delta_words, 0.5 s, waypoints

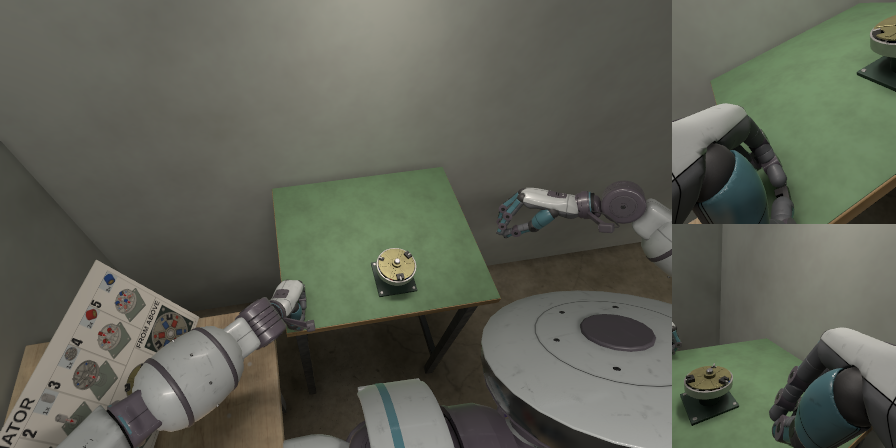R 433 844 584, -49 86 -15, -70 -28 66, 0, tips 20 51 152, 30 65 155, 5 64 154. L -93 1017 433, 20 98 -1, 0 -1 -100, 4, tips 24 -39 133, 27 -72 136, 9 -55 83. Base. Camera 1029, 0 81 58, 100 0 0

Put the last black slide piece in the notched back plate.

R right 0t501502500i500498500m501499499 L right 141 up 82 away 91 tipnear 4 cw 17 tipright 3 close 4t501496499i501504498m500501501 B500500500
